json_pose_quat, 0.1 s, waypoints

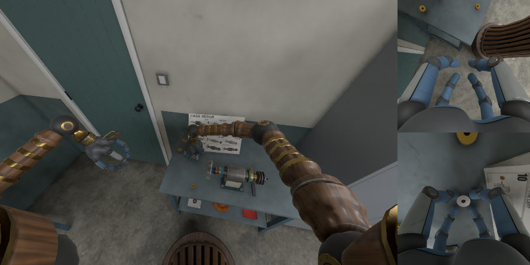R 702 37 18, 0 0 -100, 34 -94 0, 46, tips 0 -33 179, 32 0 178, 0 33 179, -32 0 179. L 493 400 286, 0 -43 -90, -48 -79 37, 37, tips 0 29 179, 29 0 179, 0 -28 179, -29 0 179. Base. Head 0 46. Camera 117 4 896, 69 0 -72, 0 -100 0
{"right": {"position": [0.702, 0.037, 0.018], "rotation": [0.000, -0.985, -0.174, -0.001], "gripper": 0.046, "thumb": [0.000, -0.033, 0.179], "index": [0.032, 0.000, 0.178], "middle": [0.000, 0.033, 0.179], "ring": [-0.032, 0.000, 0.179]}, "left": {"position": [0.493, 0.400, 0.286], "rotation": [0.212, 0.945, -0.242, 0.053], "gripper": 0.037, "thumb": [0.000, 0.029, 0.179], "index": [0.029, 0.000, 0.179], "middle": [0.000, -0.028, 0.179], "ring": [-0.029, 0.000, 0.179]}, "base": [0.000, 0.000, 0.000], "head": [-0.002, 0.804]}

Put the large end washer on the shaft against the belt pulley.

{"right": {"position": [0.702, 0.037, 0.017], "rotation": [0.002, -0.985, -0.175, 0.000], "gripper": 0.043, "thumb": [0.000, -0.030, 0.179], "index": [0.030, 0.000, 0.179], "middle": [0.000, 0.030, 0.179], "ring": [-0.030, 0.000, 0.179]}, "left": {"position": [0.494, 0.399, 0.286], "gripper": 0.038, "middle": [0.000, -0.029, 0.179]}, "base": [0.000, 0.000, 0.001], "head": [-0.004, 0.807]}
